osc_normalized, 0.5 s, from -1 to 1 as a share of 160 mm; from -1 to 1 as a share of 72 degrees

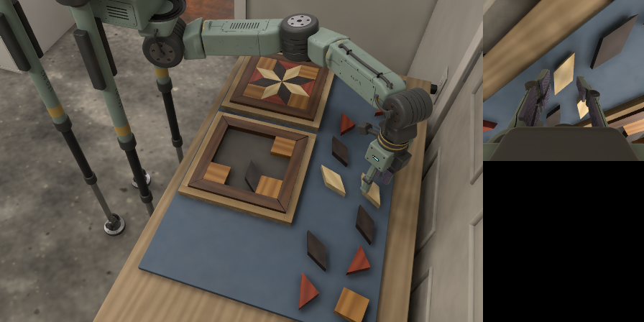R 843 -188 64, 0 0 -100, -57 -82 0, 47. Base. Camera 716 -825 878, -19 58 -79, 95 31 0

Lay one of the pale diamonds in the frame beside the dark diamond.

[0.001, -0.001, -0.109, 0.000, 0.000, 0.000, 0.21, 0.000, 0.000, 0.000]
